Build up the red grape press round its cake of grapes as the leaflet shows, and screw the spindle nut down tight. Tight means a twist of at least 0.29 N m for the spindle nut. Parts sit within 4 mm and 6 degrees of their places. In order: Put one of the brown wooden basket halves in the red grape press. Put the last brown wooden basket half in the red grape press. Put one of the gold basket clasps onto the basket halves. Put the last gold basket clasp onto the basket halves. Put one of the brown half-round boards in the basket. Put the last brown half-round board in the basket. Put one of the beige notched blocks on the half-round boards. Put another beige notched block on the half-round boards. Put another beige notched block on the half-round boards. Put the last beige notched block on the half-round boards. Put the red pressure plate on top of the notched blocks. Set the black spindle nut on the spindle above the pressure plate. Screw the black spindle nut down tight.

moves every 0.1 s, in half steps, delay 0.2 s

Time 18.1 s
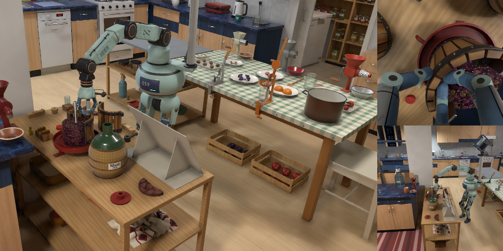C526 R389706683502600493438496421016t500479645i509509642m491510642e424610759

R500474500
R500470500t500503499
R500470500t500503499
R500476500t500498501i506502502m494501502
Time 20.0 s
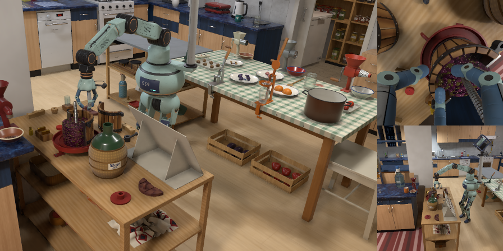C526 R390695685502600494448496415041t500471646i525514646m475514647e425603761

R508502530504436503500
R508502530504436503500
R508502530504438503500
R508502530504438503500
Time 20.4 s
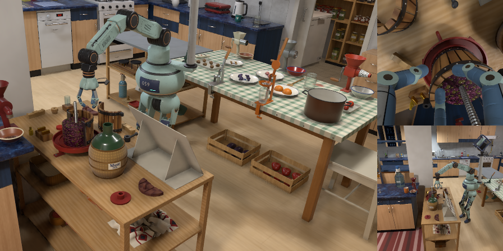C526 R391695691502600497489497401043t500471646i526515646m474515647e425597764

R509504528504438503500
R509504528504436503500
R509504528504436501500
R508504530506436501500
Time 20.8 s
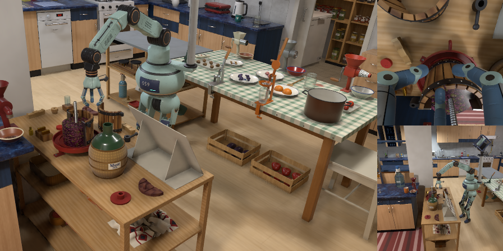C526 R393696698501600499536499407043t500471646i526515646m474515647e427591766

R508506530506436501500
R509506528504438501500
R509506528504438501500
R509508528506436501500
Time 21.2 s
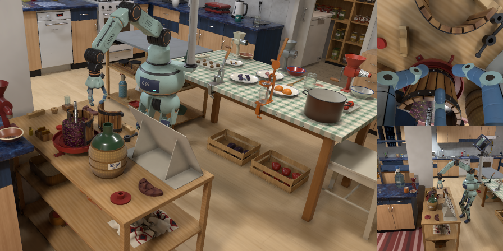C526 R395697704499600502576502436043t500471646i526515646m474515647e428587768

R509508528506436501500
R507510528506436499500
R507510528506438499500
R509510528504438499500
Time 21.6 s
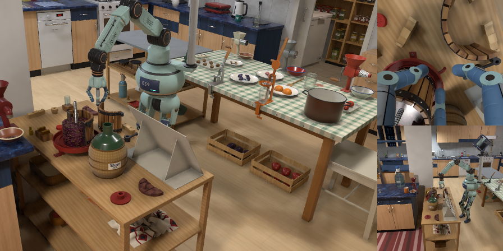C526 R396699711497600505598504479043t500471646i526515646m474515647e429584770

R509510528506438499500
R508512530506436499500
R509514528506436499500
R507514526506440499500
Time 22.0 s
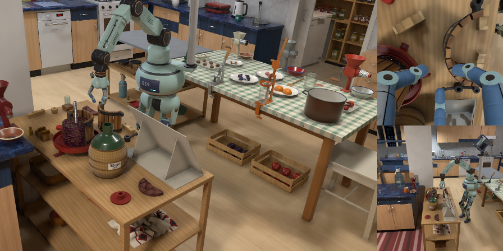C526 R398701717495600507596503527043t500471646i526515646m474515647e430581771

R506516524506446501500
R506522520504456501500
R504528513502472498500
R501528506502486498500
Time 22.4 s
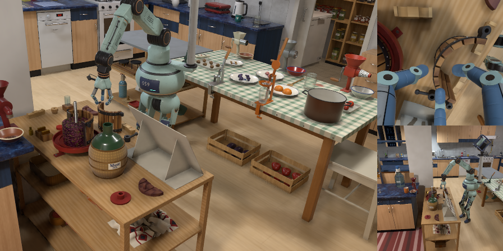C526 R399705723492599508574501567043t500471646i526515646m474515647e431579772

R502518502
hold
hold
hold
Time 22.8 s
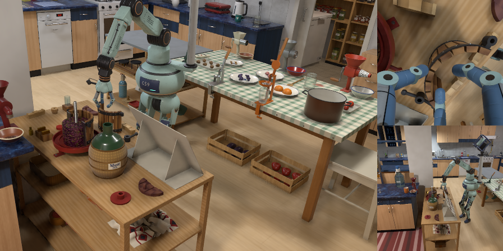C526 R400710725491599508564499577043t500471646i526515646m474515647e430582771

R500512498500500502500
R501526496
R500534498
R500536500
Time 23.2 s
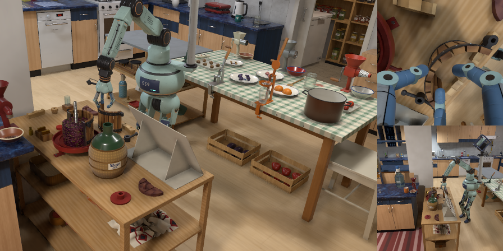C526 R400712725491599508564500577043t500471646i526515646m474515647e430583769

R500534500
R500526500
R502514500
R500504500
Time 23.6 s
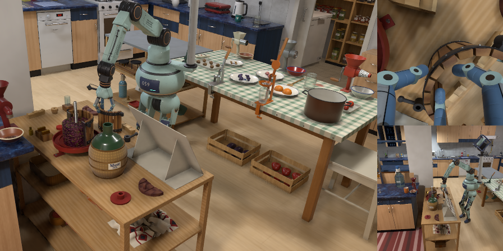C526 R400719725490599508564500577043t500471646i526515646m474515647e429587767

hold
R500500500
Rt500505500i495497500m505497500
R501500496t500511500i490494500m510494500
R499500494t500511500i490494500m511494500
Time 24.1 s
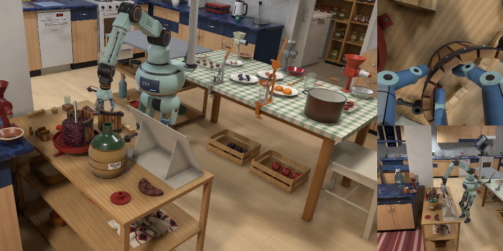C526 R400720725490599508564500577043t500471646i526515646m474515647e429589767

R499500496t500498500i490494500m511494500
R499500496t500502498i497498498m503498498
R499500496t500514494i486492491m514491491
R499500496t500526488i475486482m524485481
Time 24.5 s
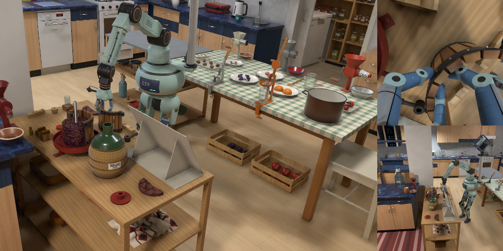C526 R400720724490599508564500577022t500479647i516509647m485509647e429589766

R499500496t500530483i470482475m530481474
Ri477483479m524482478
hold
Ri480483482m522483480
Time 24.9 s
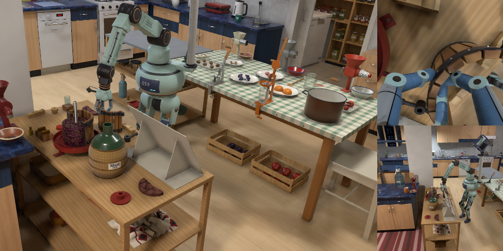C526 R400721723490599508564500577007t500483645i505507641m494507642e429590766

hold
Ri480483481m522483479
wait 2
R500482500
R502462500
R509452508
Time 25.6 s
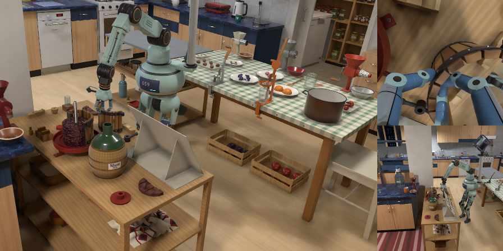C526 R400720723490599508564500577005t500483645i503507641m496507642e429590766

R517450520500498500500
R535458540500494500500
R556468558500494500500
R571478573500494500500
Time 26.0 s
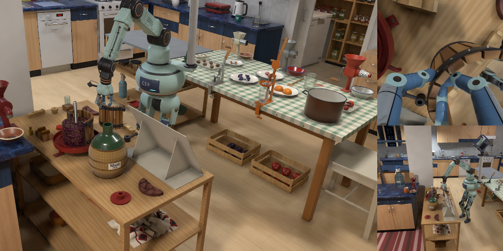C526 R402712725490599507564501577005t500484645i503507641m496507642e431582770

R576482580502494498500
R572486578502494498500
R564492568502494498500
R547496550502496498500
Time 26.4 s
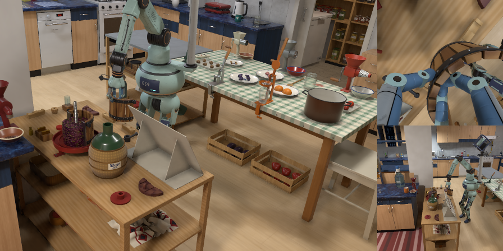C526 R416706740489599506560501580005t500484645i503507641m496507642e439570777

R530498532
R515498517
hold
hold
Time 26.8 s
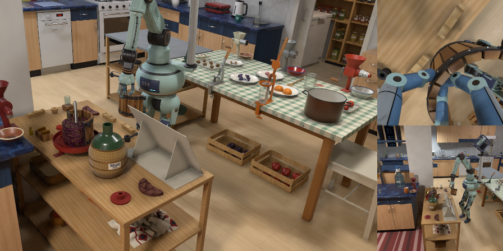C526 R426705752489599506557501582005t500484645i503507641m496507642e444564782

hold
hold
B501502501
B503505503
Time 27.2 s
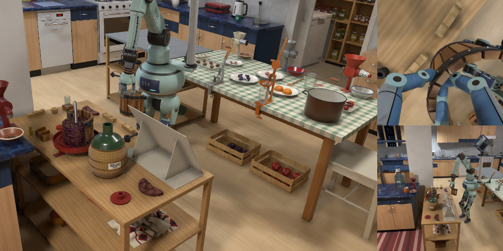C526 R427705752489599507557501582005t500484645i503507641m496507642e444564782

B505507505
B507509507
B508511509
B509514510
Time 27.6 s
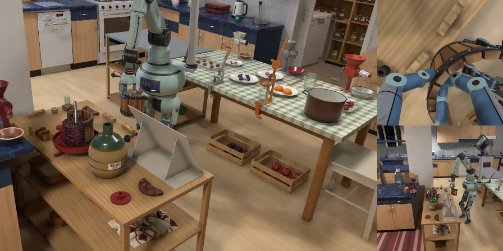C526 R429705750489599507557501582005t500484645i503507641m496507642e446564780

B511516511
B512518513
B513520514
B515522516
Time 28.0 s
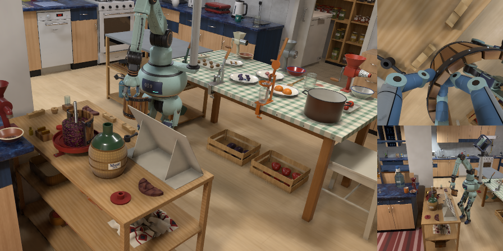C526 R435705743489599506554501584005t500484645i503507641m496507642e451564773

B516524517
B517526518
B519528520
B520529521
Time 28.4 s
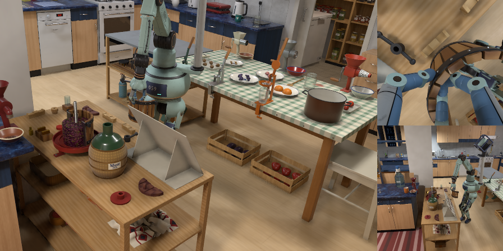C526 R446705732489599506550500587005t500484645i503507641m496507642e461564763

B520530522
B521532523
B523534524
B523535525
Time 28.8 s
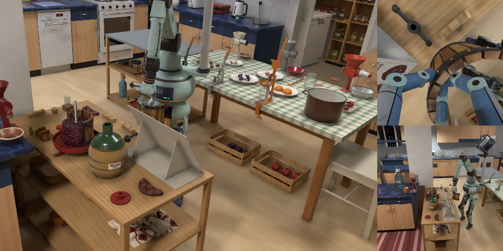C526 R461705718488599505544500590005t500484645i503507641m496507642e474564750

B524536526
B525537526
B525538527
B525539528
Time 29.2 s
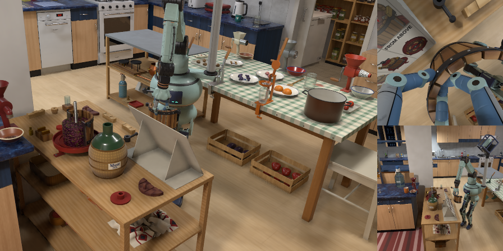C526 R481705703488599504537500593005t500484645i503507641m496507642e491564736

B525539527
B526539527
B527540529
B527541529
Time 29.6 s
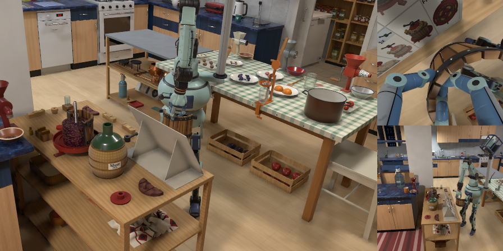C526 R507705686488599503528500596006t500484645i503507641m495507642e516564718

B526540529
B526540529
B526540528
B526540528
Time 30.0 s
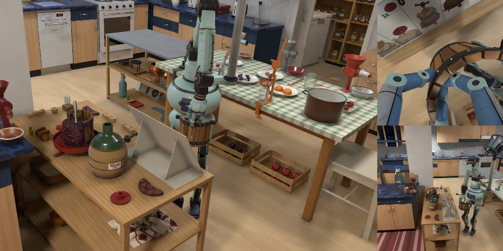C526 R532705672487599502520500598006t500484645i503507641m495507642e539564705

B526539528
B526539528
B525538527
B524536526
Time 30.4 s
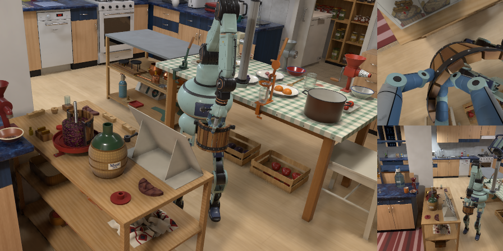C526 R555705663487599501512500599006t500484645i503507641m495507642e556564697

B524536525
B524535525
B522534524
B521532523
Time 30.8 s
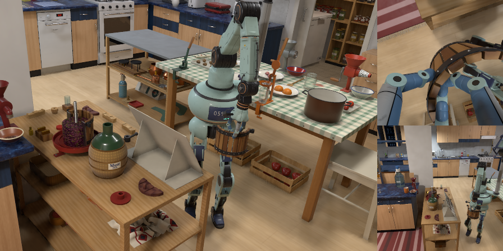C526 R580705655487599500504500600006t500484645i503507641m495507642e578564689

B520530522
B519529521
B519528520
B518525518
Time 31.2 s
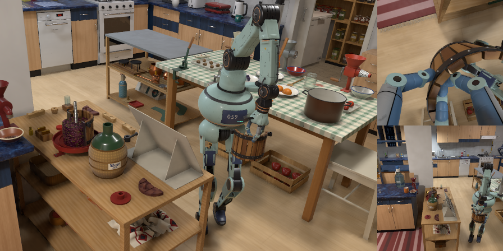C526 R602705649487599499497500600006t500483645i503507641m495507642e598564683

R500498500 B516524517
B514522515
B513519514
B512517513
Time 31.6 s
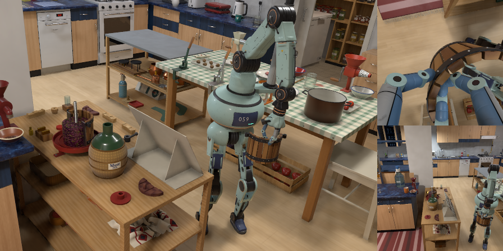C526 R621705645487599498491500600006t500483645i503507641m495507642e615564679

B511515511
B509514509
B507511508
B506509507
